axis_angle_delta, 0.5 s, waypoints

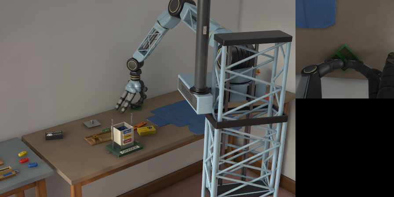R 732 335 15, 1 0 -100, -46 89 0, 5, tips 0 -16 158, 30 123 158, 0 12 160, -30 123 158. Base. Camera -1707 789 1078, 90 -20 -38, -21 -98 0

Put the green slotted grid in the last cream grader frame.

position: 0.0 -1.3 3.7; rotation: -0.25 -0.62 -0.74 0.7; gripper: 0.0; thumb: 0.0 0.4 -0.2; index: 0.0 0.1 0.0; middle: 0.0 -0.6 -0.3; ring: 0.0 0.1 0.0
base: 0.0 0.0 0.0
